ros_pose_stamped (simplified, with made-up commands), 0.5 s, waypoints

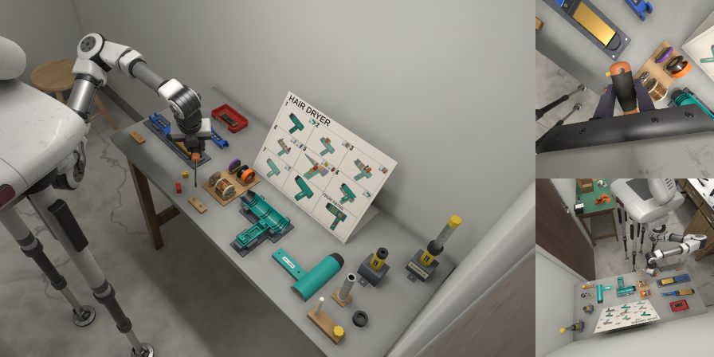R 542 -229 165, 25 11 -96, 57 -82 6, 33. Base. Camera -141 -793 1021, 60 27 -75, 48 -87 7
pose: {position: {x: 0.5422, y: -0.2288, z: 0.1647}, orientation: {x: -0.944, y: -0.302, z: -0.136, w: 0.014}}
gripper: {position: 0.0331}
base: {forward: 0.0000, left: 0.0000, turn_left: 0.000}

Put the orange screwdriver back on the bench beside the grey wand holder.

pose: {position: {x: 0.5145, y: -0.4295, z: 0.1886}, orientation: {x: -0.988, y: 0.005, z: -0.150, w: -0.044}}
gripper: {position: 0.0257}
base: {forward: 0.0000, left: -0.0001, turn_left: 0.000}
